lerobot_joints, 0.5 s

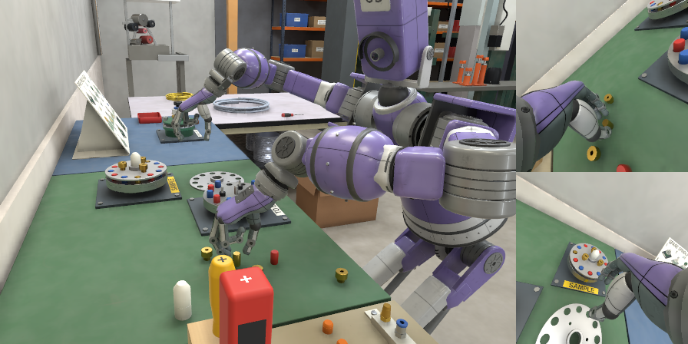R joints 146 62 -97 110 -109 83 -115, 556 -278 152, 0 0 -100, 96 -29 0, 57, tips 15 11 125, 24 83 126, 6 83 126, -10 40 66. L joints 133 55 -103 119 60 -63 63, 540 161 37, 0 0 -100, -99 17 0, 22, tips 15 -27 124, 24 -63 126, 7 -65 126, -10 -41 66. Torso joints 330. Base. Camera 702 799 436, -28 -90 -34, -96 29 2
{"right_j1.pos": 145.6, "right_j2.pos": 62.1, "right_j3.pos": -97.0, "right_j4.pos": 110.0, "right_j5.pos": -109.0, "right_j6.pos": 82.7, "right_j7.pos": -115.2, "right_grip.pos": 60, "right_thumb_x.pos": 15.3, "right_thumb_y.pos": 10.7, "right_thumb_z.pos": 124.8, "right_index_x.pos": 24.2, "right_index_y.pos": 82.6, "right_index_z.pos": 125.7, "right_middle_x.pos": 6.4, "right_middle_y.pos": 83.1, "right_middle_z.pos": 125.9, "right_ring_x.pos": -9.7, "right_ring_y.pos": 40.2, "right_ring_z.pos": 65.7, "left_j1.pos": 133.4, "left_j2.pos": 55.4, "left_j3.pos": -103.0, "left_j4.pos": 118.8, "left_j5.pos": 60.3, "left_j6.pos": -63.0, "left_j7.pos": 62.7, "left_grip.pos": 22, "left_thumb_x.pos": 15.4, "left_thumb_y.pos": -27.5, "left_thumb_z.pos": 124.4, "left_index_x.pos": 24.0, "left_index_y.pos": -63.2, "left_index_z.pos": 125.9, "left_middle_x.pos": 6.5, "left_middle_y.pos": -64.8, "left_middle_z.pos": 125.8, "left_ring_x.pos": -9.8, "left_ring_y.pos": -40.5, "left_ring_z.pos": 65.6, "t1.pos": 330.0, "forward.pos": 0.0, "left.pos": 0.0, "turn_left.pos": 0.0}

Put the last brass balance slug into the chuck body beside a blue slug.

{"right_j1.pos": 145.5, "right_j2.pos": 62.1, "right_j3.pos": -97.0, "right_j4.pos": 110.0, "right_j5.pos": -109.0, "right_j6.pos": 82.7, "right_j7.pos": -115.2, "right_grip.pos": 60, "right_thumb_x.pos": 15.4, "right_thumb_y.pos": 10.5, "right_thumb_z.pos": 124.8, "right_index_x.pos": 24.1, "right_index_y.pos": 82.2, "right_index_z.pos": 125.7, "right_middle_x.pos": 6.3, "right_middle_y.pos": 82.7, "right_middle_z.pos": 125.8, "right_ring_x.pos": -9.7, "right_ring_y.pos": 40.2, "right_ring_z.pos": 65.8, "left_j1.pos": 132.0, "left_j2.pos": 55.4, "left_j3.pos": -103.4, "left_j4.pos": 118.8, "left_j5.pos": 58.4, "left_j6.pos": -62.2, "left_j7.pos": 63.6, "left_grip.pos": 0, "left_thumb_x.pos": 14.8, "left_thumb_y.pos": -35.2, "left_thumb_z.pos": 124.5, "left_index_x.pos": 24.1, "left_index_y.pos": -49.9, "left_index_z.pos": 125.9, "left_middle_x.pos": 6.6, "left_middle_y.pos": -53.3, "left_middle_z.pos": 125.7, "left_ring_x.pos": -9.8, "left_ring_y.pos": -40.5, "left_ring_z.pos": 65.7, "t1.pos": 330.0, "forward.pos": 0.0, "left.pos": -0.1, "turn_left.pos": 0.0}
